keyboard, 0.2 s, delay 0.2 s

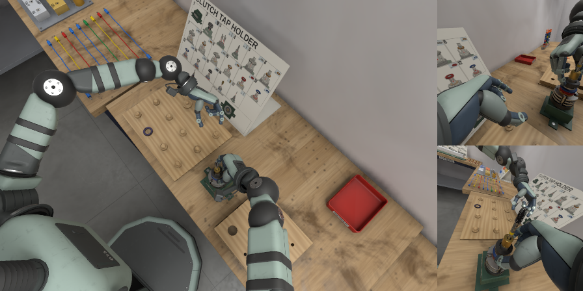R -19 710 207, -47 88 -3, -7 -1 100, 24, tips 13 14 104, 13 65 105, 5 36 62, -8 34 55. L -43 710 368, 10 70 -71, -99 0 -14, 31, tips 13 -9 104, 13 -70 105, 6 -36 62, -8 -34 56. Base. Camera 847, -3 93 38, 100 3 0

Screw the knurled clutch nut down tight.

R> a1 f1 w1 q12 L> x1
